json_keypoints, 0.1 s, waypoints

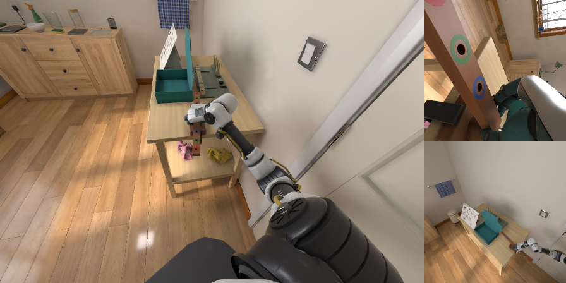R 570 -389 80, 49 -37 -79, 58 81 -2, 24, tips 16 27 124, 24 67 125, 6 66 125, -10 43 56, -22 42 51. Base. Head -40 42. Camera 109 -58 556, 49 -47 -73, -64 -77 7
{"arm": {"points": [511.3, -344.8, 174.5, 557.6, -407.2, 80.4, 583.3, -371.2, 79.5], "thumb": [16.4, 27.4, 124.2], "index": [23.9, 66.8, 125.2], "middle": [6.1, 66.5, 124.5], "ring": [-10.2, 43.0, 55.9], "little": [-22.0, 41.8, 51.0]}, "base": [0.0, 0.0, 0.000], "head": [-0.696, 0.734]}

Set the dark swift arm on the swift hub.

{"arm": {"points": [506.1, -352.6, 174.4, 561.2, -404.4, 80.1, 576.4, -379.2, 79.7], "thumb": [17.5, 53.4, 115.2], "index": [22.1, 52.8, 121.2], "middle": [5.0, 54.7, 118.8], "ring": [-10.6, 41.9, 56.0], "little": [-21.3, 40.9, 51.7]}, "base": [0.1, -0.3, 0.000], "head": [-0.695, 0.733]}
